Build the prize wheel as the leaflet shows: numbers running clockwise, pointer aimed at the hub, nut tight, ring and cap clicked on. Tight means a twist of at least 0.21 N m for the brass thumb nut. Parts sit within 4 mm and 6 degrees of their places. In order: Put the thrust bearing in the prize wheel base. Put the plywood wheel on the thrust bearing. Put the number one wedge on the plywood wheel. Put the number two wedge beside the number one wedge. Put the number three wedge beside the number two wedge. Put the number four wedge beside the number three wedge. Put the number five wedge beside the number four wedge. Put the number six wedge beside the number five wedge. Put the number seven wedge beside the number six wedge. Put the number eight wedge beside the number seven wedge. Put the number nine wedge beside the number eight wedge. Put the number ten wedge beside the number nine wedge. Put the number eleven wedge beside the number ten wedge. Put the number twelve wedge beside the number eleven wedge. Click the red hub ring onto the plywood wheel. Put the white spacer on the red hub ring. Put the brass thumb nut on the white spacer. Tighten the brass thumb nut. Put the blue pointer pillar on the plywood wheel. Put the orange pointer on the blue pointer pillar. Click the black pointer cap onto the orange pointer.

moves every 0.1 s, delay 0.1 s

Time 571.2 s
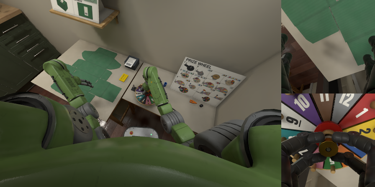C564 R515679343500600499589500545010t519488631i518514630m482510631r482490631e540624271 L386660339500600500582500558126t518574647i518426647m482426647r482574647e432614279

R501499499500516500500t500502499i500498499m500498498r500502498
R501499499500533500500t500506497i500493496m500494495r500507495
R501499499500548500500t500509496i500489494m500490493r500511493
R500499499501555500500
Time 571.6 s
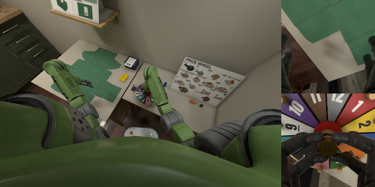C564 R515679343500600499599500511008t519488630i518512630m482507629r482493629e540626272 L386659339500600500582500558126t518574647i518426647m482426647r482574647e431614279

R501499499501557500500t500507496i500490494m500490494r500510494
R501499499500557500500i500491495
R501499499500557500500t500507496i500489495m500489494r500511494
R501498499500557500500
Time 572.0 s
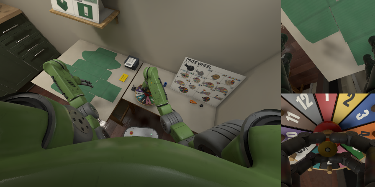C564 R515679343499600500582500443004t519490629i518510629m482506629r482494629e540628272 L386659339500600500582500558126t518574647i518426647m482426647r482574647e432614279

R501498499500557500500
R502499499500557500500
R502499499501557500500
R502499498500557500500
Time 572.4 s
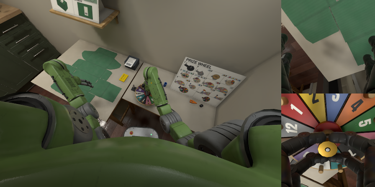C564 R515679343499600500515500401002t519490630i518509629m482506630r482494630e540630272 L386660339500600500582500558126t518574647i518426647m482426647r482574647e432614278

R502499498500557500500t499508496m500488493r500512493
R502499498500557500500
R502499498500557500500
R502499498500557500500
